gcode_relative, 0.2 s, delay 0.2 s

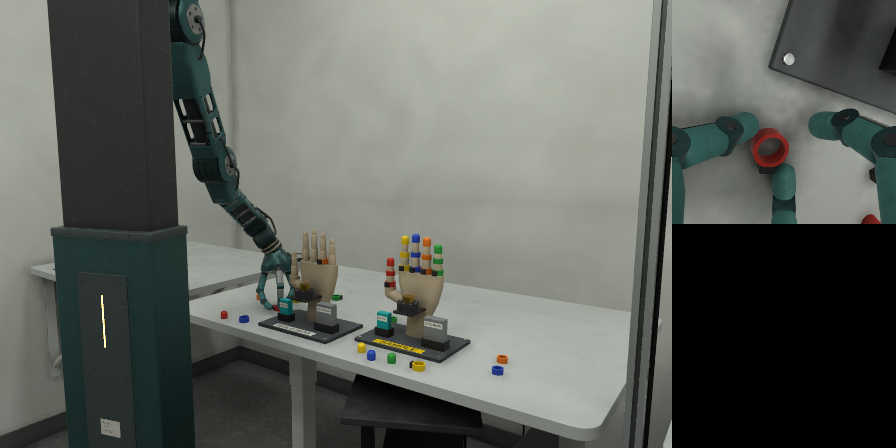R 417 -72 21, -29 -19 -94, -87 47 18, 42, tips 0 -29 152, 25 14 152, -25 15 152. Base. Camera -947 -744 459, 93 34 -14, 34 -94 0

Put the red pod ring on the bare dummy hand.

G91 G1 X0.0 Y0.0 Z0.0 A0.0 B0.0 C0.0 S32.2
M100 (thumb) 0.0 5.3 0.3
M100 (index) -2.0 -2.0 0.0
M100 (middle) 2.0 -1.0 0.0
